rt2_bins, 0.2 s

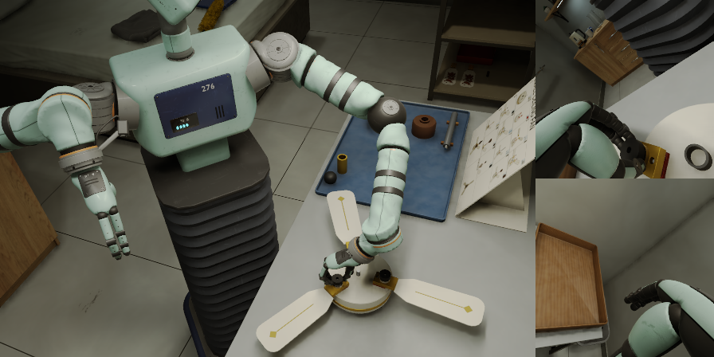R 471 -240 1336, 0 0 -100, 100 0 0, 81, tips 13 -10 103, 18 89 104, 3 90 105. L 436 186 903, 0 0 -100, 37 93 0, 20, tips 13 -23 104, 18 -56 105, 4 -56 105. Base. Camera 1104 -167 1938, -71 22 -67, 38 92 -10

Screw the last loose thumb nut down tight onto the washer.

0 128 128 128 128 128 128 0 128 128 128 128 128 128 128 128 128 128 127 128 127 128 44 240 128 127 127 128 130 127 128 129 128 128 128 128
